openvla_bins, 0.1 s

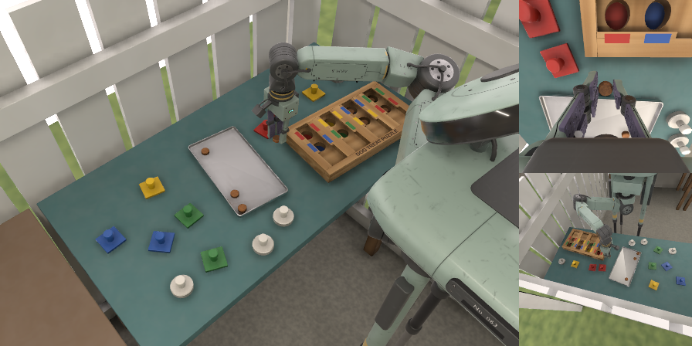R 54 -109 1275, -1 62 78, 59 64 -50, 23. Base. Camera 996, 0 -63 -78

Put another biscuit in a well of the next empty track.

144 120 132 128 128 128 47 128 128 128
